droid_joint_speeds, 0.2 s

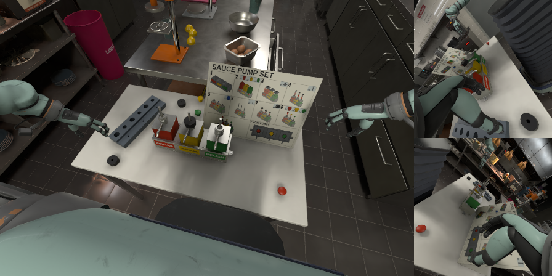R joints 36 69 -29 97 129 -86 -26, 441 -298 287, 0 0 -100, 26 97 0, 44, tips 12 11 105, 18 67 106, 3 67 106. L joints -7 99 -27 93 162 -62 -83, 294 487 205, 0 0 -100, -36 93 0, 70, tips 13 2 105, 20 -80 106, 5 -80 105. Torso joints 386. Base. Head 14 57. Camera 68 17 704, 52 13 -85, 24 -97 0

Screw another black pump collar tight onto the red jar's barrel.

[0.01, 0.00, 0.00, -0.01, 0.01, -0.01, 0.00, 0.45, 0.000, 0.000, 0.000, 0.000, 0.000, 0.000, 0.000, 0.000, 0.000, -0.13, -0.83, 0.30, -0.49, -0.65, -0.44, 0.02, 0.13, 0.000, 0.000, 0.000, 0.000, 0.000, 0.000, 0.000, 0.000, 0.000, -0.004, 0.000, 0.000, 0.00, 0.00, 0.00]
